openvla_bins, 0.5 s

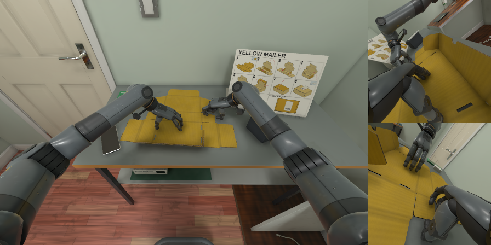R 148 -33 785, -14 63 76, -91 -39 16, 24, tips 17 19 108, 26 74 109, 6 44 75, -13 40 67. L -77 24 715, 3 67 74, -100 2 2, 96, tips 15 9 122, 29 -106 123, 6 -106 125, -18 -107 121. Base. Head 0 47. Camera 555, 0 -68 -73

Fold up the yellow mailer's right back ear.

128 128 128 128 128 128 64 129 128 127 128 128 128 128 128 128 128 128 128 140 134 133 129 135 136 217 130 128 128 128 128 128 128 126 128 128 128 128 128 128 128 128 128
